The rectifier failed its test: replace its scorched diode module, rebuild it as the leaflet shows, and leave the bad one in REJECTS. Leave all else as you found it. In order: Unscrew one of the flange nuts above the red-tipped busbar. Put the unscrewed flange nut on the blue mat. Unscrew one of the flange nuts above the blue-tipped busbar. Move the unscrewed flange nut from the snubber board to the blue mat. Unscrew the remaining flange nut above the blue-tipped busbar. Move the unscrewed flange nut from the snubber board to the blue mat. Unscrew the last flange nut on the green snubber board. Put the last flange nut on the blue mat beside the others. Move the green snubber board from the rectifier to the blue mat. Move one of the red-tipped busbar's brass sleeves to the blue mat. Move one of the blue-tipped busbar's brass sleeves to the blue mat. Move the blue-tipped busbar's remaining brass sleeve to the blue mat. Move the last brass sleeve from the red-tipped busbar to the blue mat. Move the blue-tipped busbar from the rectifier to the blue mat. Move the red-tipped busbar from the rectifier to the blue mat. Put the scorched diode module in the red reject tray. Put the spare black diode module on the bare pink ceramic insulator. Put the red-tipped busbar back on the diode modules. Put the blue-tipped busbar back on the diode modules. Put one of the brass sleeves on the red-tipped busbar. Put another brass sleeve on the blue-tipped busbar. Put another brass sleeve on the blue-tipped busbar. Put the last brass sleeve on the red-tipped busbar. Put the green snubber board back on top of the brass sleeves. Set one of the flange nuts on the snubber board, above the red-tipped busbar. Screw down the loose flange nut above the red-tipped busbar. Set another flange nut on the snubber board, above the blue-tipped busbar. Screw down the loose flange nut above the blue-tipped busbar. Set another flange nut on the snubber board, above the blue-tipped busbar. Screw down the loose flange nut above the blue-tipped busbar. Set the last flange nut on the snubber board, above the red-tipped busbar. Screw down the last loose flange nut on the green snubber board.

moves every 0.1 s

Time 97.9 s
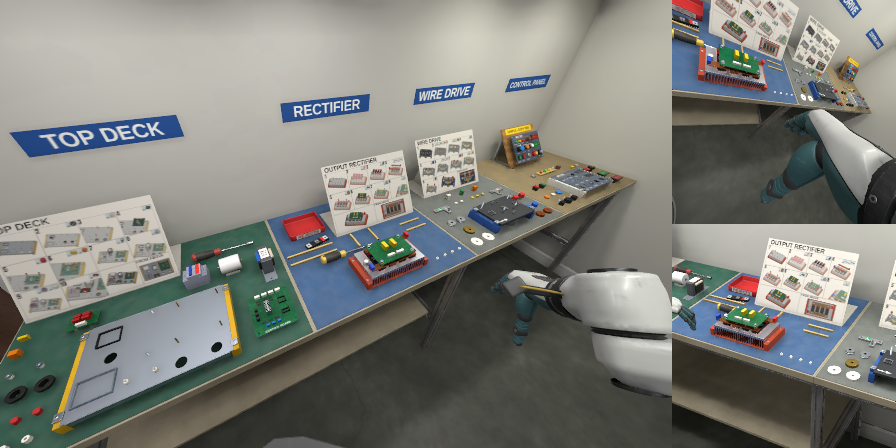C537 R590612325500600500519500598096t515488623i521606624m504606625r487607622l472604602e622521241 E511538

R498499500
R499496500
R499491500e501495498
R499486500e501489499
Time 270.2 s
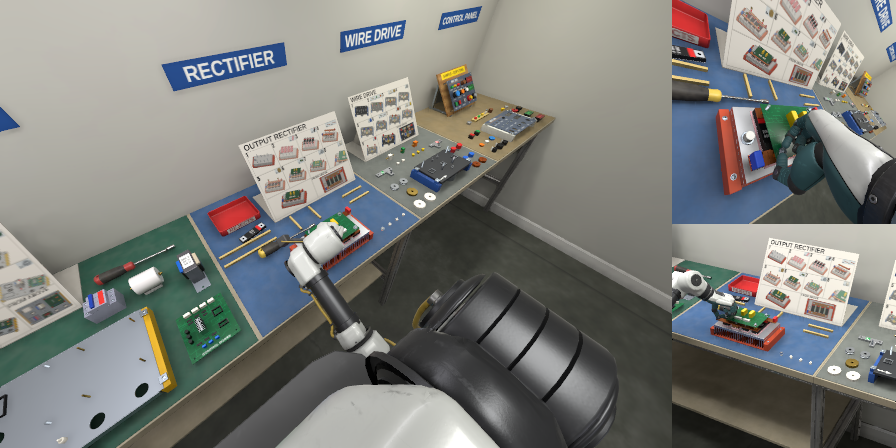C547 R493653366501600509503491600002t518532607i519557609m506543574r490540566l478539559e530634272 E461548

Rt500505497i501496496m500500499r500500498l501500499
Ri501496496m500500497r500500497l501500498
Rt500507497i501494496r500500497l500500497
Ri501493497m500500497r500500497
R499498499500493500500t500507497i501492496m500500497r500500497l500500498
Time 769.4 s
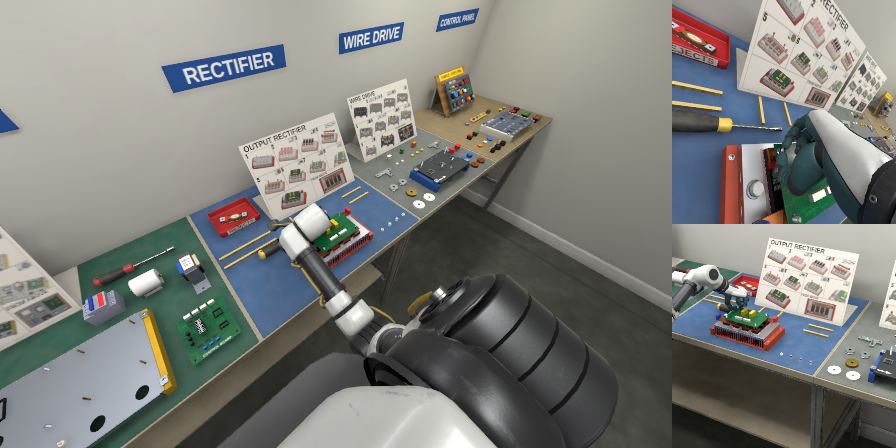C547 R481654382499600508497492600001t519534606i519556607m507544563r490541556l478541552e524631289 E460548

R500500499500556499500i502490494m500501499r500502499l500501499
R499500499501541499500
R499500500501520499500
hold
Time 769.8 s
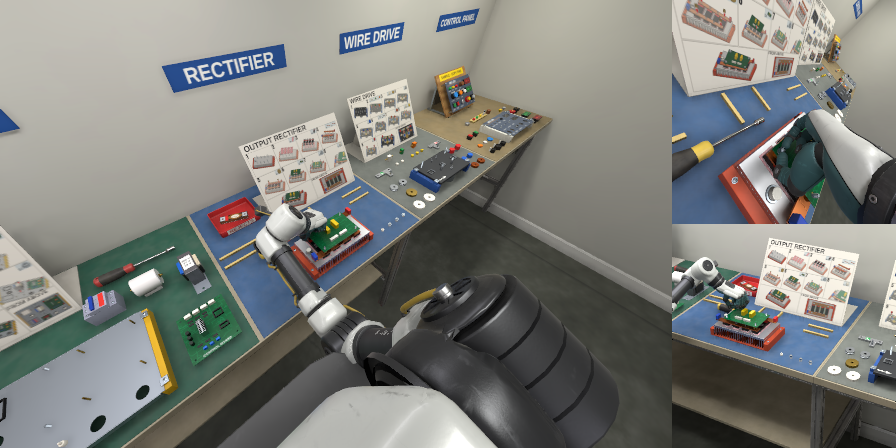C547 R481654381503600508542492590001t518534606i519555607m507545562r490543556l478541551e510627289 E460548

hold
Rt501512494i502491495
Rt500506498i501496498
Rt500499500i500501500
R500500501t500497500i499503500
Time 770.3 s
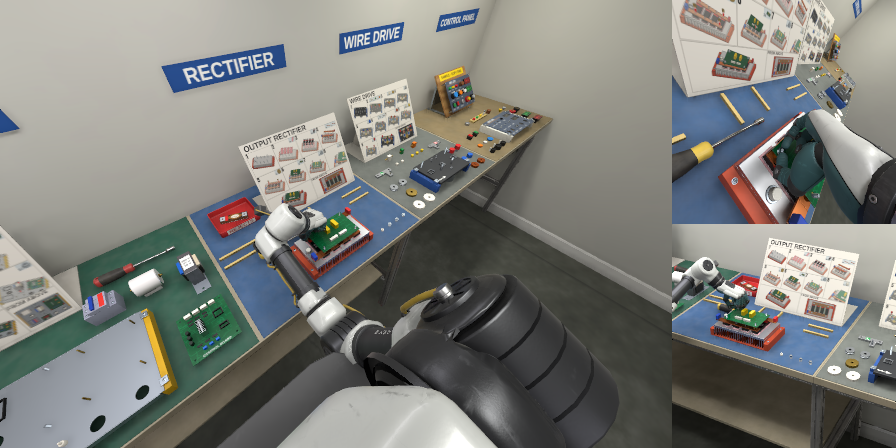C547 R481654381503600508542492590003t518533607i519556607m507545562r490543556l478541551e510627289 E460548

Rt500495500i499505500
hold
R499500499500499500500
R499499499500483500500
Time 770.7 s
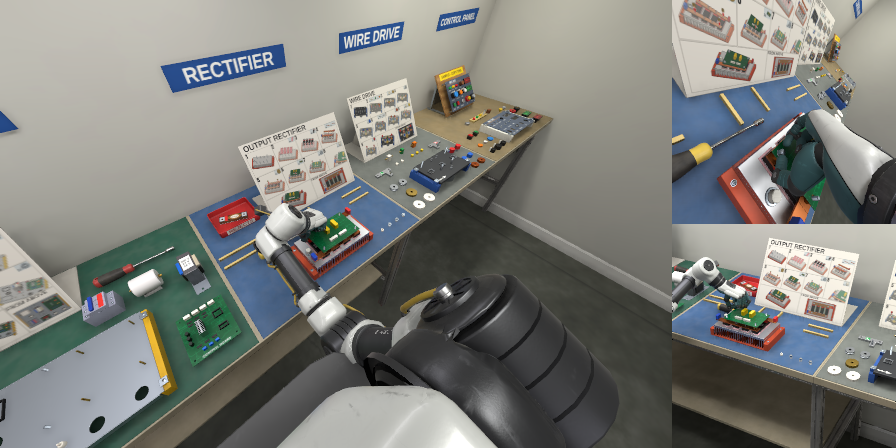C547 R481654381503600508540492591008t518530606i518560607m507545562r490543556l478541551e510627289 E460548

R499498499500462500500
R500497500500449500500
R500497500500446500500
R499497500500448501500i500501500m500500501
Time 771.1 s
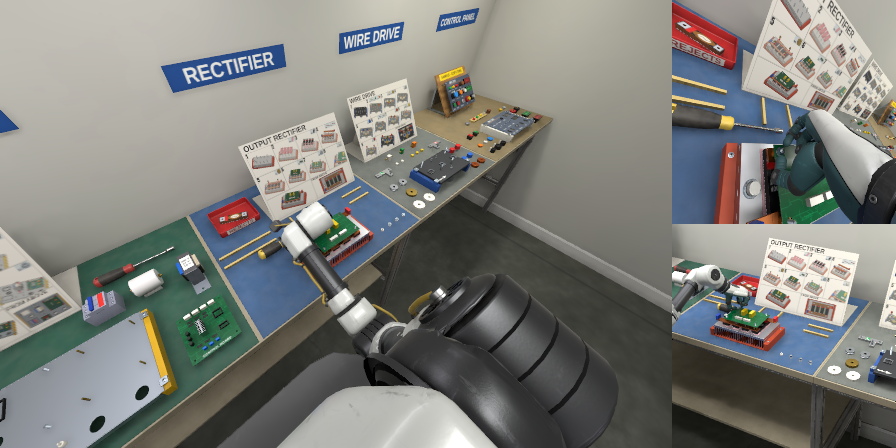C547 R480654382499600508471492596009t518529607i518560607m507545562r490543556l478541551e525631289 E460548

R498497500500450501500t500502500i500502500m500499504r500499502l500499501
R497498500500451501500t500503499m500499505
R497498499500451501500t500502500m500499507r500498506l501498505
R498498499500452501500m499500506r500499504l501499504
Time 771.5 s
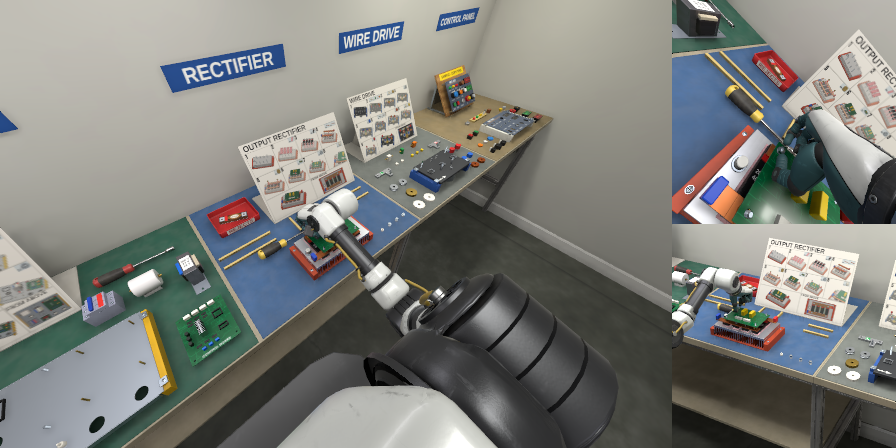C547 R479654382494600505417493555007t518531606i518562607m507544569r490541560l478540554e544626301 E460548

R498499499499451501500m499499505
R498500499499449501500t499500500r500500502l500500502
R498499499499459502500
R498499499499479502500r500500502l500500502
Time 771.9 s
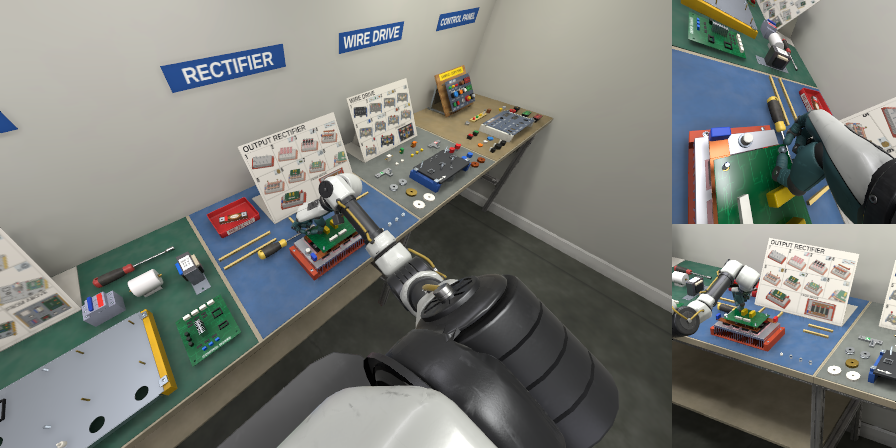C547 R479654381492600500400492498005t519532606i518563608m506543573r490541563l478539557e544617315 E460548

Rt499499501r500500502
Rl501500502
R501499500t498498501
Rt499504501i500495501m500501501r500499502
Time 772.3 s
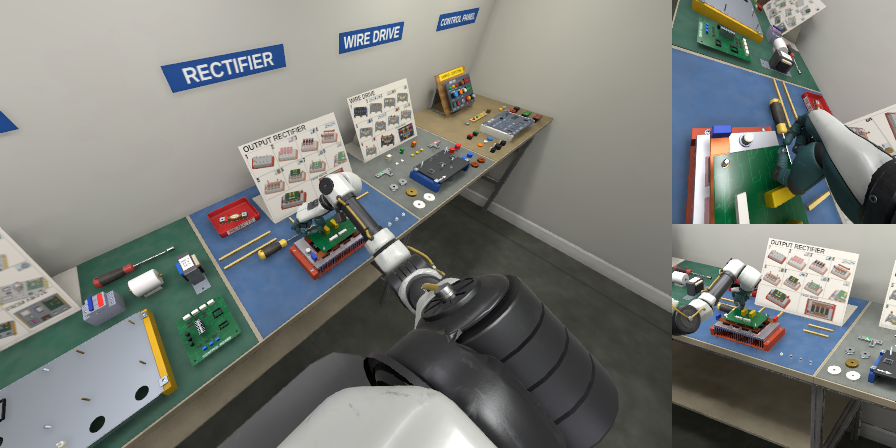C547 R479654382491600499400491496005t518533606i518562608m506543573r490541565l479539559e544616316 E460548

R500499500500499500500i500495500l500500501
Ri500495500
Rt499497500i501494500m500500501
Rt499499499i500497499
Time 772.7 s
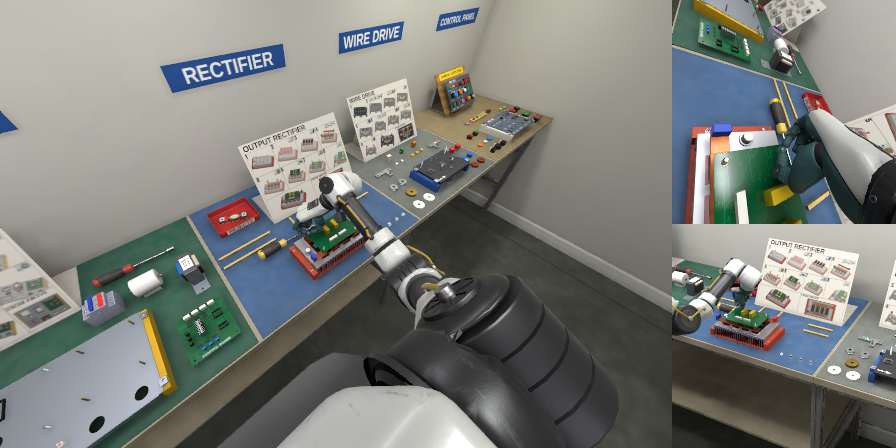C547 R478654382491600499401491495001t518534607i518557609m506543574r490540566l479539560e543616317 E460548

Rt500505496i501493496m500500498r500500498l500500498
Rt501511494i502491494m500500497r500500497
Rt501512494i502491494m500500497r500500497l501500497
R501499499500512500500t501512495i502489494m500500497r500500497
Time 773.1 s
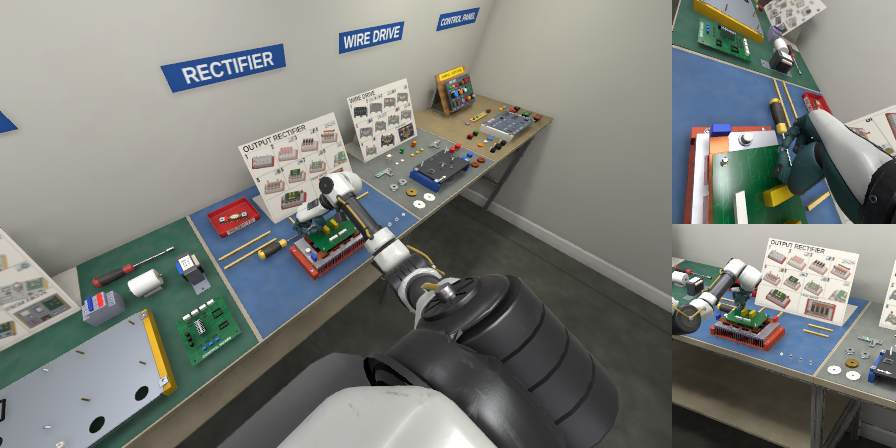C547 R479654382492600499400492496000t518536605i519556607m506543571r490540563l479539557e543616316 E460548

R501500499500533500500m500500497r500500497l501501498
R502500498500546500500m500500497r500500497l501501498
R502500498501550500500t501511494m500500497r500500497l500500498
R501500498501549500500m500500497l500500498
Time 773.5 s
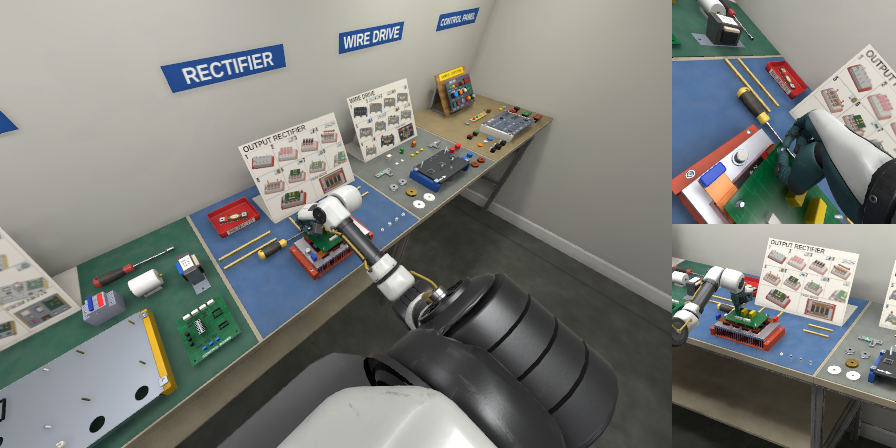C547 R479654382493600505418492556000t518536606i519557608m506544567r490540560l479540554e546624305 E460548

R500500499500548500500m500500497r500501497l500500498
R500500499500548500500
R500500499500549499500m500501498l500501498
R500501498500551499500
